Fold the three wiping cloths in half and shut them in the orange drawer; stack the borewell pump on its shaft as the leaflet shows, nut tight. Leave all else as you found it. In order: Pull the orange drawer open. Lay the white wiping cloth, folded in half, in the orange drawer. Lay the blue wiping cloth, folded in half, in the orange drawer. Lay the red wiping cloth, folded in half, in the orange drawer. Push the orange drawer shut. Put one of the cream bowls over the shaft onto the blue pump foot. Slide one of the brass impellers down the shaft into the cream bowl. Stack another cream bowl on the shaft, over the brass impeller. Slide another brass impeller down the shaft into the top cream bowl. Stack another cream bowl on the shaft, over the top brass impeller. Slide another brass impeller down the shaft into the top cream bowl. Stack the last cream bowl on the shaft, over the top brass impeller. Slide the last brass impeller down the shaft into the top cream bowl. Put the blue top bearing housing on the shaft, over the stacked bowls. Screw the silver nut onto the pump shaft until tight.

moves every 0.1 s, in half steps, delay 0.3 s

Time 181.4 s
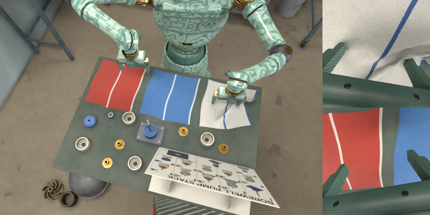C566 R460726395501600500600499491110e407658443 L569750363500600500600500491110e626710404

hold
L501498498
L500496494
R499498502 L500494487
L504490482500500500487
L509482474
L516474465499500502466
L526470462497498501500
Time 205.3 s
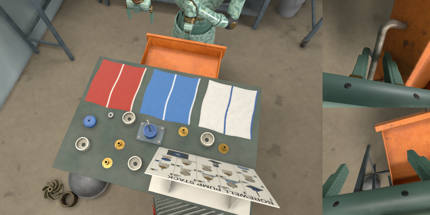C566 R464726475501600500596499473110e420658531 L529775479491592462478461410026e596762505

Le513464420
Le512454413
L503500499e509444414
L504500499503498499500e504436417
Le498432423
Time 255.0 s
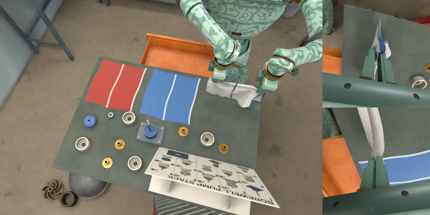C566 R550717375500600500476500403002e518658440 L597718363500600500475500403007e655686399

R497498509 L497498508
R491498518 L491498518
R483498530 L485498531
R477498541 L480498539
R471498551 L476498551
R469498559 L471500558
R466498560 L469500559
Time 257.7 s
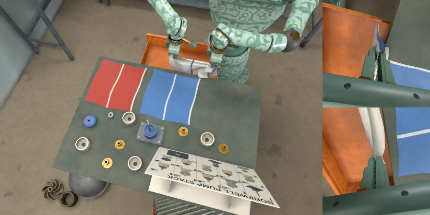C566 R508736420501600500476501403002e475666482 L555737408500600500476500403007e626694408

R502534513 L504536512
R502524518 L507526517
R505520521 L507522522
R507518524 L507518524
R506516525 L508518526
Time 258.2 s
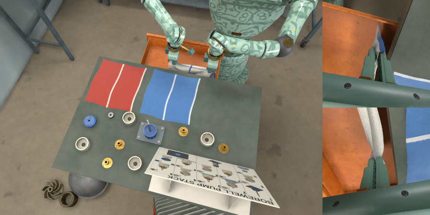C566 R507750422500600500476500403002e473674482 L554750410500600500476500403007e626704410

R506516525 L508518526
R506518525e492522516 L508518524
R506518525e491524518 L508518524
R506518525 L508520524
R507518524 L507520522
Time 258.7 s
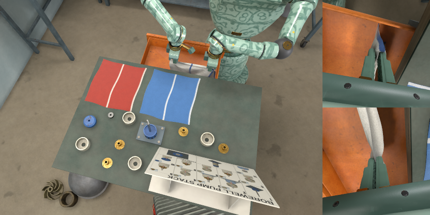C566 R509755428500600500476500403002e471677485 L555756417500600500476500403007e628708410

R505518523 L507520524
R505520523 L507520524
R505520523 L507522522
R505522521 L507522522
R505522521e495520513 L507522522
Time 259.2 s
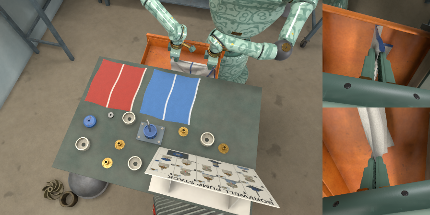C566 R510760435500600500476501403002e470681489 L557761423500600500476500403007e629712411

R505522521 L506524519
R503522520 L506524519
R504524518 L506524519
R504524518 L506522519
R504520518 L506522519
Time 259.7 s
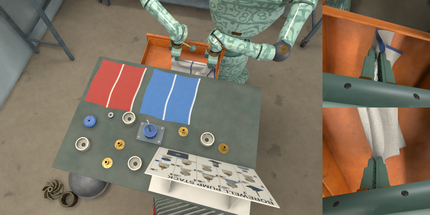C566 R512767441500600501476501403002e469685492 L559767429500600500476500403007e630716413

R504520518498502499500 L506522519e501522509
R504520518 L507520517
R502520518 L505520517
R503516516 L505518515
R502514513 L505516515501502498500
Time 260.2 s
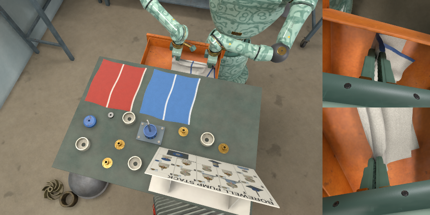C566 R513773446501600500476500403002e468688494 L560774434500600500476500403007e630721415

R501510509 L503510510
R501506504 L502506505
hold
hold
hold
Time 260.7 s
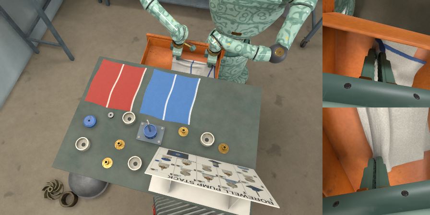C566 R514778450501600500476500403002e468690495 L561778438500600500475500403007e630724416

R501500503 L502500501
R501500504 L501500503
R501498509 L502498507
R502498513 L504498512
R501498515 L504498514
R501498515 L505498515
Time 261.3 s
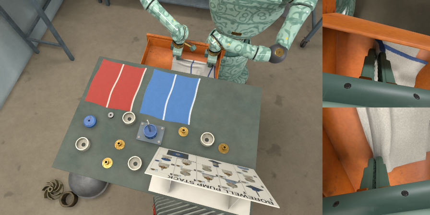C566 R514778451501600500476500403002e468691496 L561779439500600500475500403007e630725416

R502498518 L505498517
R502498518 L505498517
R502498518 L505498517
R502498518 L505498517
R503498516e498508516 L505498515
